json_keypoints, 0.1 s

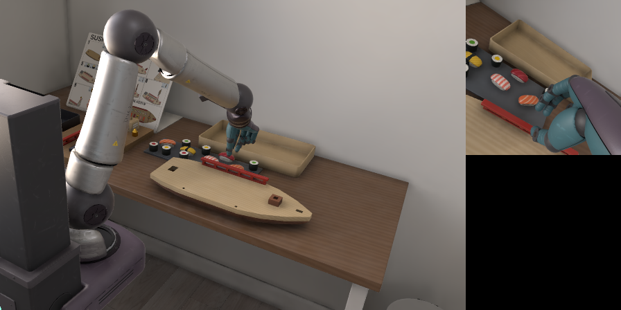R 551 -95 126, 0 14 -99, 100 6 1, 22, tips 15 28 124, 24 65 125, 7 66 125, -10 40 66, -21 40 59. Base. Camera -534 -589 721, 81 37 -46, 46 -88 10
{"arm": {"points": [551.3, -111.6, 244.8, 530.3, -96.5, 125.7, 572.7, -93.8, 126.2], "thumb": [15.1, 28.1, 124.4], "index": [23.5, 65.4, 124.9], "middle": [6.6, 65.7, 125.1], "ring": [-10.0, 40.1, 66.0], "little": [-21.3, 39.5, 59.1]}, "base": [0.0, 0.0, 0.000]}

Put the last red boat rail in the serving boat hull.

{"arm": {"points": [549.3, -55.3, 285.9, 525.9, -44.3, 166.8, 567.0, -33.9, 167.2], "thumb": [14.4, 27.8, 124.4], "index": [23.5, 65.2, 124.9], "ring": [-10.2, 40.2, 66.0], "little": [-21.0, 39.5, 59.1]}, "base": [-0.2, 0.1, 0.000]}
